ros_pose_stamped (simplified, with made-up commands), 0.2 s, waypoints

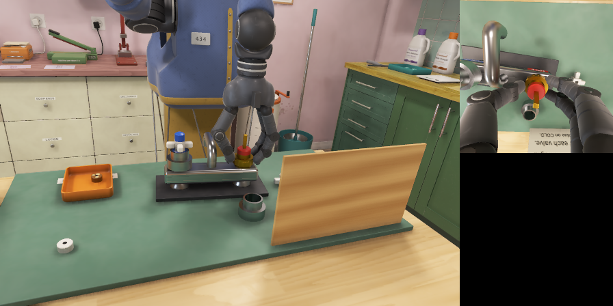R 709 -47 99, 0 0 -100, -3 100 0, 37, tips 0 -32 176, 15 27 178, -15 28 178. Base. Camera 1365 -271 410, -88 26 -41, 25 97 6
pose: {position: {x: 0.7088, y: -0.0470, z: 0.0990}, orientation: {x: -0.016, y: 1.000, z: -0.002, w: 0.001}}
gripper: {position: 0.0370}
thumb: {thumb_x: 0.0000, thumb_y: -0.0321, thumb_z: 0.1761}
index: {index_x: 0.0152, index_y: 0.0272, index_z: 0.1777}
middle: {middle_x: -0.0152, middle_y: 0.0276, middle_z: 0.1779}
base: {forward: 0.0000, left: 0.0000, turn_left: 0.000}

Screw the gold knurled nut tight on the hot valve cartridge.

pose: {position: {x: 0.7091, y: -0.0474, z: 0.0987}, orientation: {x: 0.196, y: 0.981, z: -0.001, w: 0.000}}
gripper: {position: 0.0225}
thumb: {thumb_x: 0.0000, thumb_y: -0.0137, thumb_z: 0.1705}
index: {index_x: 0.0152, index_y: 0.0128, index_z: 0.1735}
middle: {middle_x: -0.0152, middle_y: 0.0136, middle_z: 0.1732}
